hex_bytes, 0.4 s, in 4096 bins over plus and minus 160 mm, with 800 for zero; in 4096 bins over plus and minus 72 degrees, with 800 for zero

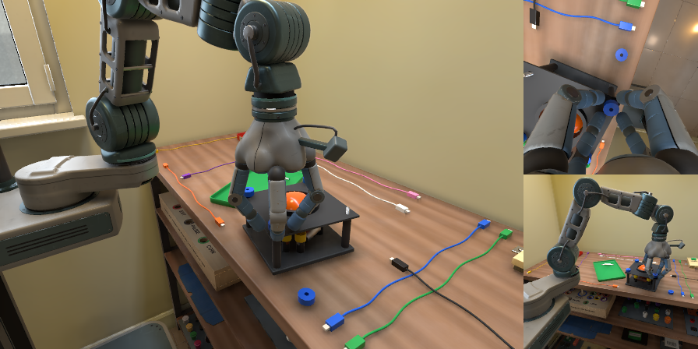R 14 249 415, 0 100 0, -100 0 0, 32, tips 0 -26 157, 25 0 158, 0 26 157, -26 0 158. Base. Camera 345, -1 38 92, 100 3 0

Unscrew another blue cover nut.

800800800800800800DC280083F8007C28007FF8007CE80C8588007FF800800800
